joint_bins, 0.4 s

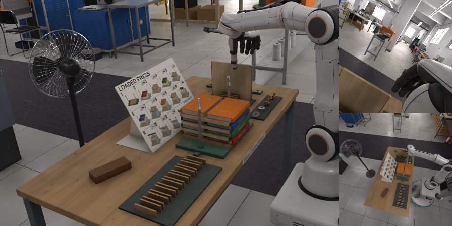R joints 22 1 101 -78 68 73, 541 -385 275, 13 -34 -93, 3 -94 35, 88, tips 21 3 177, 30 112 178, 6 112 178, -18 113 173, -39 127 155. Torso joints 425. Base. Camera -136 1120 762, 53 -74 -41, -83 -56 -8

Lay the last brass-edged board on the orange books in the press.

148 171 86 135 107 124 99 128 139 128 128 115 128 128 116 128 128 116 128 128 116 128 128 128 128 128
